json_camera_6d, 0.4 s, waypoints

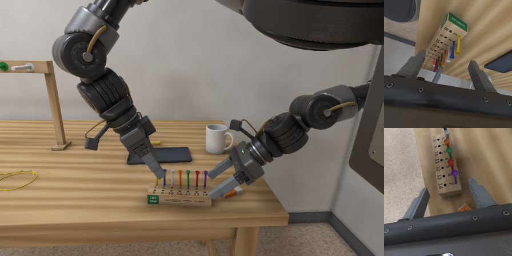R 55 138 556, -76 61 23, 3 -33 94, 76. L -86 86 542, 46 78 43, -29 -32 90, 83. Camera 362, 3 -95 -32
{"right": {"position": [0.055, 0.138, 0.556], "rotation": [-0.648, -0.726, -0.230, 0.030, -0.326, 0.945], "gripper": 0.076}, "left": {"position": [-0.086, 0.086, 0.542], "rotation": [-0.840, 0.537, -0.081, -0.294, -0.324, 0.899], "gripper": 0.083}}

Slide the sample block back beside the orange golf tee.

{"right": {"position": [0.101, 0.073, 0.532], "rotation": [-0.647, -0.727, -0.230, 0.029, -0.325, 0.945], "gripper": 0.076}, "left": {"position": [-0.038, 0.086, 0.540], "rotation": [-0.985, 0.165, 0.043, -0.013, -0.326, 0.945], "gripper": 0.090}}
